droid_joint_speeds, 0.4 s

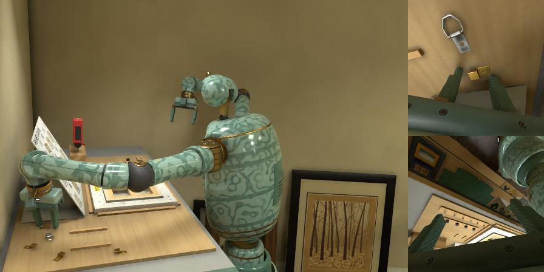R joints -6 116 38 101 -77 108 83, 451 -332 1082, 0 39 -92, -100 0 0, 110. L joints 99 74 -73 52 -128 124 38, 490 621 906, 5 -23 -97, 98 20 0, 44. Torso joints 202. Base. Camera -301 1479 1450, 32 -92 -22, -94 -34 5

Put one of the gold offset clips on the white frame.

[0.00, 0.00, 0.00, 0.00, 0.00, 0.00, 0.00, 0.00, -0.02, 0.10, 0.00, 0.07, 0.02, 0.01, -0.03, 0.59, 0.000, 0.000, 0.000, -0.002]
